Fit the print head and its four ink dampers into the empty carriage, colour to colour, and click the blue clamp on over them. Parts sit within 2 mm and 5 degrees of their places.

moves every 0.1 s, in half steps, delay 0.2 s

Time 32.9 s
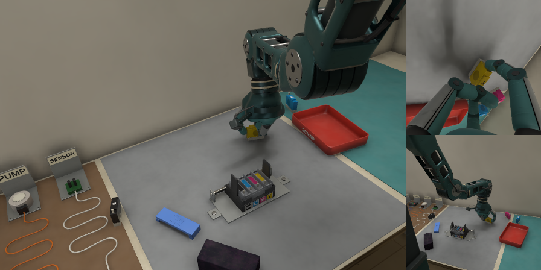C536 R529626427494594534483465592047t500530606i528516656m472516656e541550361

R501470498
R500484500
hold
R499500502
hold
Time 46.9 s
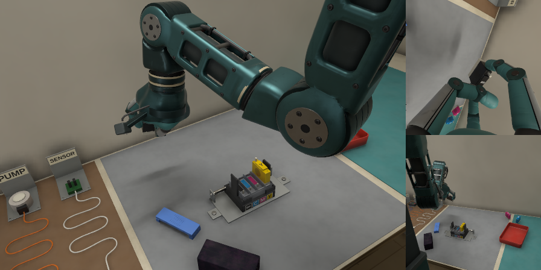C536 R472596396470582549485445582047t500530606i528516656m472516656e535555340

R527504540479558493500
R528504543480558491500
R528504543480556489500
R528504543480556489500
R530504543483558488500
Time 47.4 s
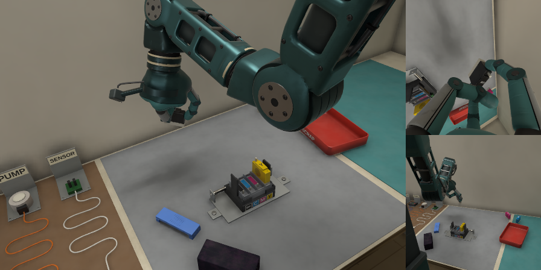C536 R480597407500591541532461586047t500530606i528516656m472516656e529552350

R530504543488560492500
R529502541495560496500
R526500536498552499500
R522498530500544500500
R516500522500532500500
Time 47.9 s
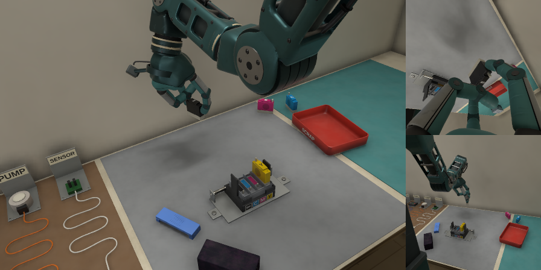C536 R489599418525595520572468562047t500530606i528516656m472516656e524546363

R510500514500522500500
hold
R501500503502502501500
hold
hold
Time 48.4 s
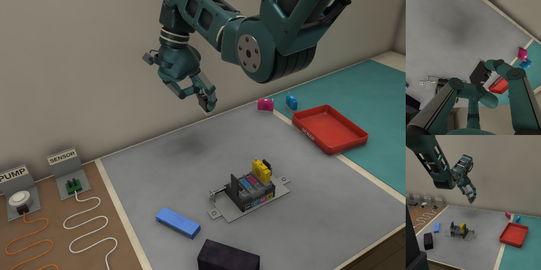C536 R493599423529595512586469540047t500530606i528516656m472516656e525545367

R501500498500500500500 B499500501
B491500505
B477500513
B463499521
R502492488 B452499528
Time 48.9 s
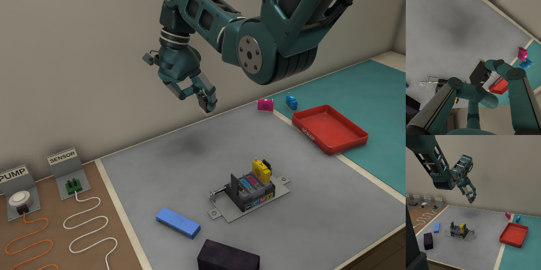C536 R493599422529595512586469540047t500530606i528516656m472516656e526545365

B446499530
B446499530
R501500503 B452499528
B463499522
B477499513
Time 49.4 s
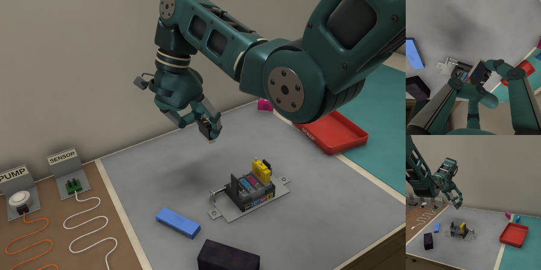C536 R494598391527595516582468548047t500530606i528516657m472516656e532545339

B490500502
R498504508 B488500489
B477500478
B469501473
B473500477
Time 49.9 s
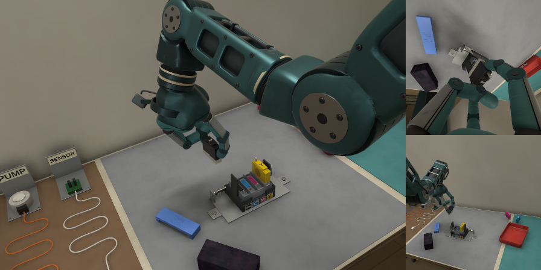C536 R497599379527595516580468551047t500530606i528516657m472516656e538545327

B486500489
hold
hold
hold
hold
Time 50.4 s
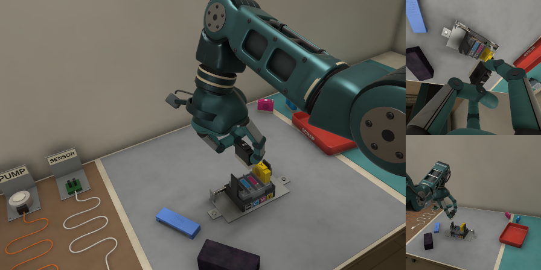C536 R511597372527595516583469546047t500530606i528516657m472516656e547545320

hold
hold
hold
hold
hold
